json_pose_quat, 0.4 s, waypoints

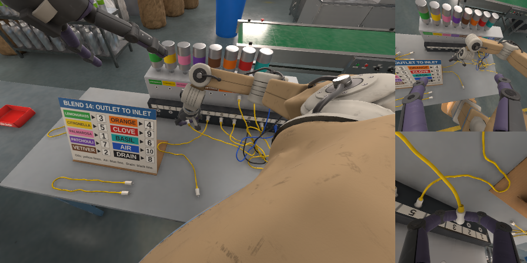R 449 -371 131, 32 -12 -94, 37 93 1, 9, tips 0 -14 130, 0 12 129. L 366 -166 555, 11 -57 -82, -82 -51 25, 126, tips 0 75 146, 0 -74 147. Base. Head -45 52. Camera 69 -56 704, 43 -43 -79, -71 -71 0
{"right": {"position": [0.449, -0.371, 0.131], "rotation": [0.171, 0.188, 0.967, -0.029], "gripper": 0.009, "thumb": [0.000, -0.014, 0.130], "index": [0.000, 0.012, 0.129]}, "left": {"position": [0.366, -0.166, 0.555], "rotation": [0.241, 0.848, -0.433, 0.186], "gripper": 0.126, "thumb": [0.000, 0.075, 0.146], "index": [0.000, -0.074, 0.147]}, "base": [0.000, 0.000, 0.000], "head": [-0.785, 0.909]}

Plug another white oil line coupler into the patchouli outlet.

{"right": {"position": [0.487, -0.436, 0.175], "rotation": [0.158, 0.429, 0.886, -0.075], "gripper": 0.000, "thumb": [0.000, 0.002, 0.121], "index": [0.000, -0.015, 0.105]}, "left": {"position": [0.365, -0.166, 0.555], "rotation": [0.241, 0.848, -0.434, 0.186]}}
